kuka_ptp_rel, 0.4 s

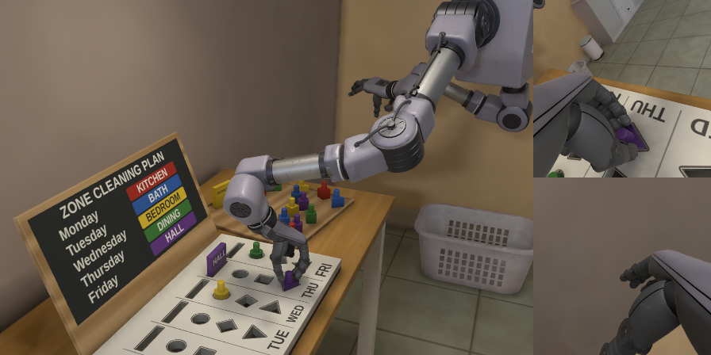R joints -13 18 128 155 49 -160, 482 -303 211, 52 -44 -74, 82 1 57, 96, tips 15 -12 123, 26 105 124, 5 106 125, -16 106 122, -40 102 103. L joints -5 56 71 83 -101 -132, 240 592 60, -3 5 -100, 43 90 3, 24, tips 15 -27 124, 22 -65 125, 5 -66 125, -12 -42 58, -27 -39 53. Torso joints 569. Base. Camera -326 1542 745, 51 -77 -38, -83 -55 0

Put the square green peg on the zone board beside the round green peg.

R: PTP_REL {A1 -0.01, A2 -0.09, A3 0.00, A4 -0.03, A5 -0.03, A6 -0.05}
L: PTP_REL {A1 -1.56, A2 1.96, A3 2.07, A4 2.49, A5 0.52, A6 1.31}
L: GRIP(25.1)
L: SET_thumb({thumb_x -0.1, thumb_y -1.3, thumb_z 0.0})
L: SET_middle({middle_x 0.0, middle_y 1.0, middle_z 0.7})
L: SET_ring({ring_x 0.3, ring_y 1.5, ring_z 4.8})
L: SET_little({little_x -0.5, little_y 0.0, little_z 3.4})
